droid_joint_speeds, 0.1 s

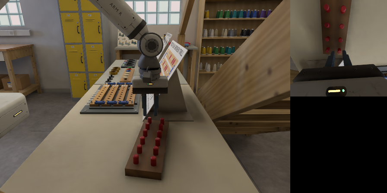R joints -9 43 93 0 44 99, 641 96 66, 1 0 -100, -100 0 -1, 25. Torso joints 536. Camera 636 -512 348, -2 94 -35, 100 2 -1

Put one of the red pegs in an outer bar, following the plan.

[-0.01, 0.10, 0.04, 0.00, -0.14, 0.00, 0.77, 0.000]
